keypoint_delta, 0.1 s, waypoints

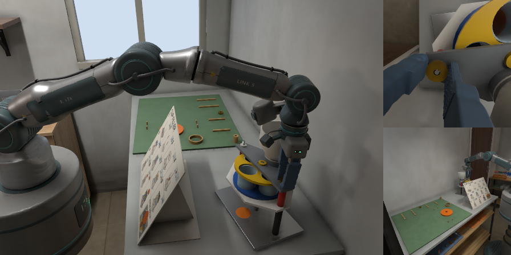R 250 510 624, -1 100 0, 4 0 100, 28. Base. Camera 733, -1 49 87, 100 1 0

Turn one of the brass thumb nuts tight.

R505501498484499510521499491 B501499500
